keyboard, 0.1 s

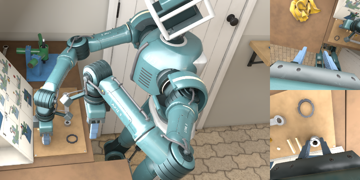R -189 1017 850, 1 100 0, 23 0 -97, 33. L -15 747 684, 0 100 0, -24 0 97, 56. Base. Camera 1040, 10 64 76, 99 -16 0

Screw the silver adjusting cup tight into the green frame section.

R> a1 r11 w2 x32
